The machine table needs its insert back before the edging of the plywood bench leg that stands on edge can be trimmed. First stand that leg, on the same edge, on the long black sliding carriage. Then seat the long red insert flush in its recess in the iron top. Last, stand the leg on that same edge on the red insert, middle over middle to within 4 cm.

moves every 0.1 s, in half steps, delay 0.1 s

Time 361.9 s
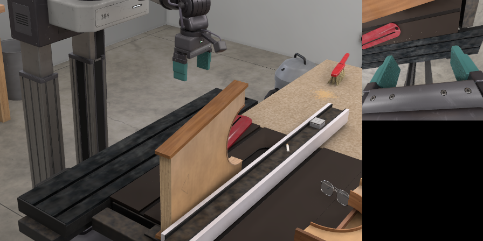C527 R510649609500600500439500420094e496601630

hold
R501500498500502500500
R503500492500512500500
R506500482500528500500
R510500467500546500500
R512500454500564500500
R517500445500578500500
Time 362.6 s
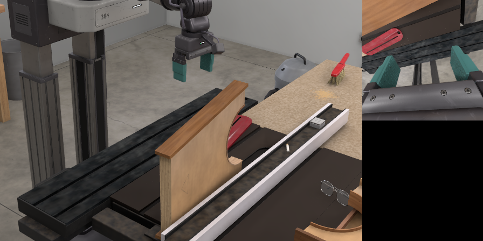C527 R512649604500600500420500440094e498601624

R517500438500590500500
R518500433500596500500
R518500430500598500500
R516500432500596500500
R514500438498588499500
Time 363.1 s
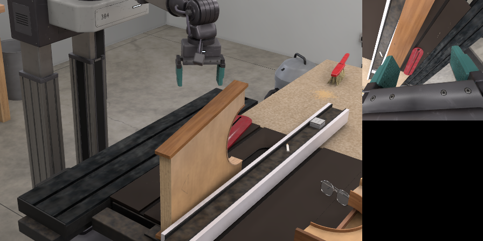C527 R516649590500600501400500505094e503601609

R513500447498576499500
R510500457500560500500
R506500469500542500500
R503500482500524500500
hold
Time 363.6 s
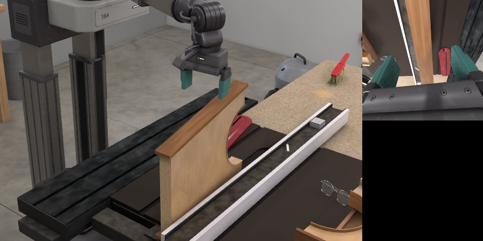C527 R518649578500600500417500556094e505601600

hold
hold
R500504500
R500514500e500514503
R500530500e499530502
R500546500e499542502
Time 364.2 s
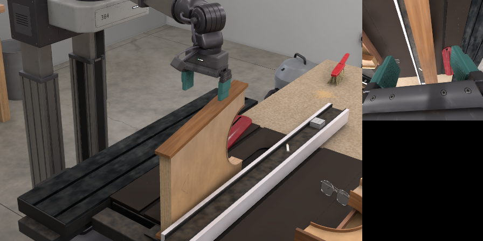C527 R518651579500600500417500556094e505603600

R500560500e499550502
R500564500e499552502
R500566500e500550500
R500562500e500550500
R500562500e499550502
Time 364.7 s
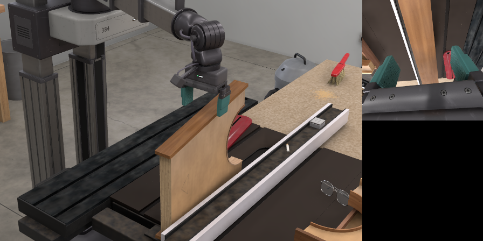C527 R518663578500600500417500556094e505615600

R500562500e500550500
R500556500e500550500
R500542500e499542502
R500524500e499524502
hold
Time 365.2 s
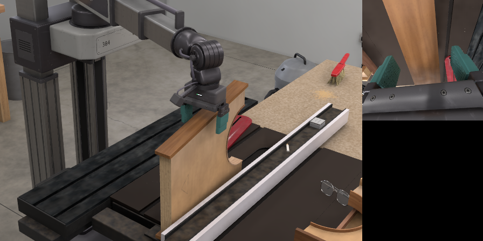C527 R518674578500600500417500556094e505626600

hold
hold
hold
R498500503500500500481
R496500505500500500460
R496500505500500500460
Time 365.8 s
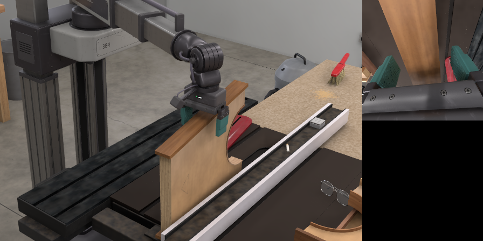C527 R518675579500600500417500556094e505626600

R499500502500500500460
R500500500500500500460
R500500500500500500460
R500500500500500500460
R500500500500500500460
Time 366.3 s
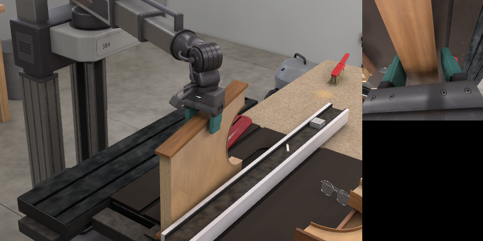C527 R518675579500600500417500556053e505626600

R500500500500500500460
R500500500500500500490
R500500500500500500490
R500500500500500500490
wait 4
R500496500
R500488500e500488503
R500478500e502478501
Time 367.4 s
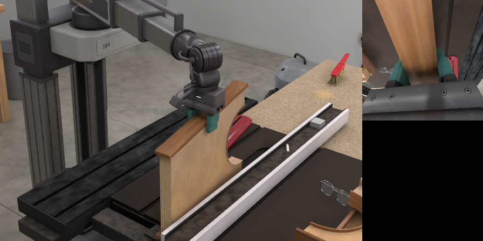C527 R518674579500600500417500556044e505625600

R498476503e500478500
hold
hold
hold
R499498502500500500509
hold
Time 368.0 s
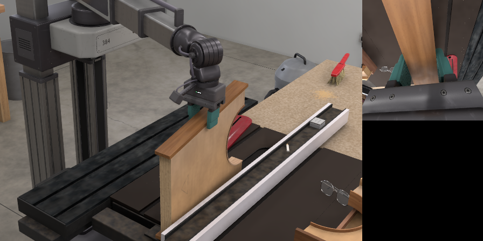C527 R518672579500600500417500556044e505623600

hold
hold
hold
R502500501500500500534
hold
R500500500
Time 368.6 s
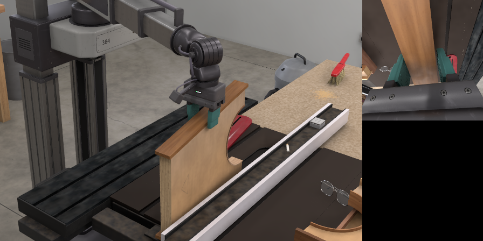C527 R518671579500600500417500556058e505623600

hold
hold
R500500500
hold
hold
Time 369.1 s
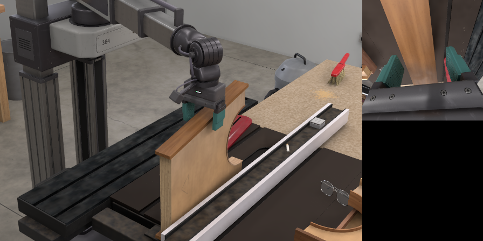C527 R518671579500600500417500556078e505623600

hold
hold
hold
hold
hold
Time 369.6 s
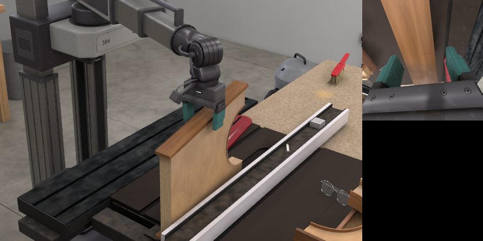C527 R518671579500600500417500556078e505623600

hold
hold
hold
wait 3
R500504500
R500512500e500512500
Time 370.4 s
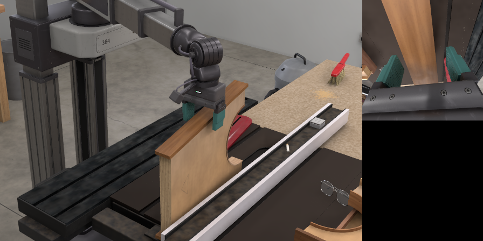C527 R518672579500600500417500556078e505623600

R500520500e500520500
R500518500e500518500
R500510500
hold
hold
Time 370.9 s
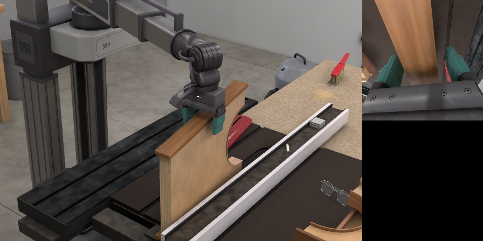C527 R518674579500600500417500556078e505626600

R500500500500500500460
R500500500500500500460
R500500500500500500460
R500500500500500500460
R500500500500500500460
R500500500500500500460
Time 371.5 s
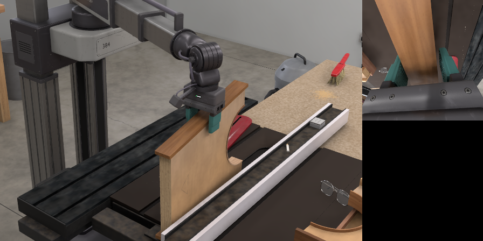C527 R518674579500600500417500556044e505626600

R500500500500500500460
R500500500500500500490
R500500500500500500490
R500500500500500500490
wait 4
R499498502
R499490502e499490502
R499480502e500480500
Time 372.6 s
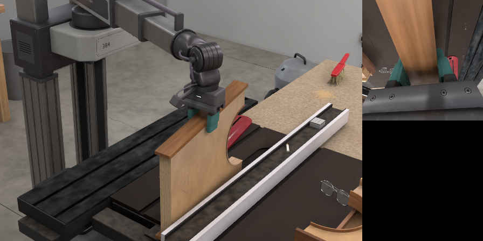C527 R518674579500600500417500556044e505625601

R499476502e500478500
hold
hold
hold
R499498502500500500509
hold
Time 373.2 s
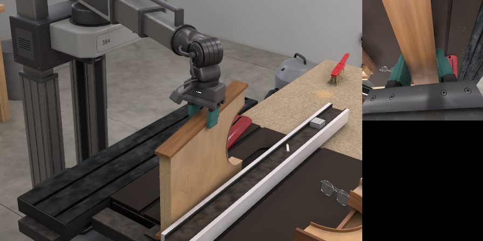C527 R518671579500600500417500556044e505622600

hold
hold
R500500500
R500500500500500500540
R500500500500500500540
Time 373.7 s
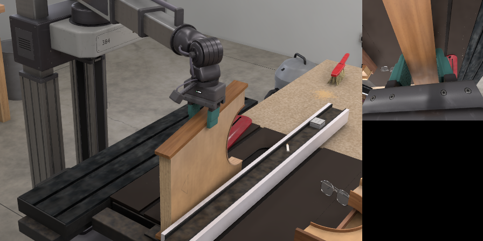C527 R518671579500600500417500556053e505622600

R500500500500500500540
R500500500500500500532
hold
hold
hold
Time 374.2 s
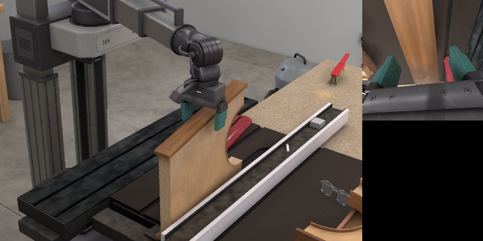C527 R518671579500600500417500556094e505622600

hold
hold
hold
hold
hold
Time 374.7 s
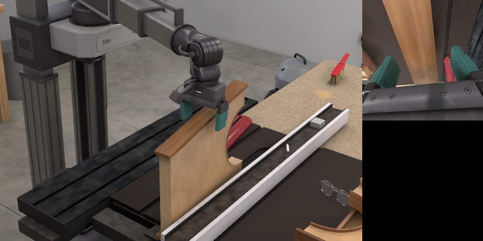C527 R518671579500600500417500556094e505622600

hold
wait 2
R500498500
R500494500
R500494500
hold
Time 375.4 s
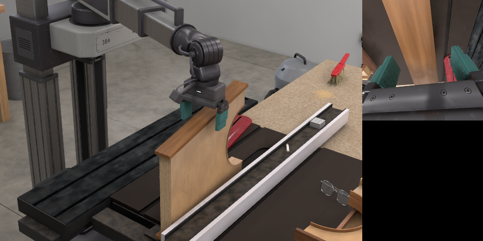C527 R518670579500600500417500556094e505622600

hold
R508500513
R518500529
R534500548
R544500561
